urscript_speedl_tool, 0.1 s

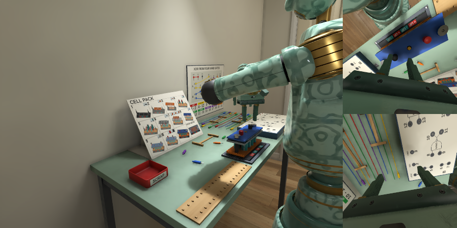R 449 231 1196, 0 100 0, 74 0 -67, 92. L 360 239 863, 0 100 1, -100 0 -5, 39. Base. Camera 388, -1 22 97, 100 5 0

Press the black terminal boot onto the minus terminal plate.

speedl(in_tool([0.000, 0.000, 0.000, 0.00, 0.00, 0.00]), a=5) # right
rq_move(43) # right
speedl(in_tool([0.144, 0.128, -0.085, 0.00, 0.08, 0.01]), a=5) # left
rq_move(148) # left
set_base([0.000, 0.000, 0.00])
